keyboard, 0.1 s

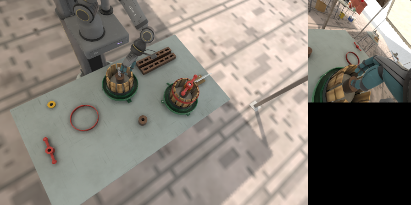R -33 783 498, -5 100 -5, -78 -7 -62, 21, tips 13 23 104, 20 56 105, 6 56 105. Base. Camera 1775, 12 92 38, 99 -13 0

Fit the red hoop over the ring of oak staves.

> a21 f7 s19 q1
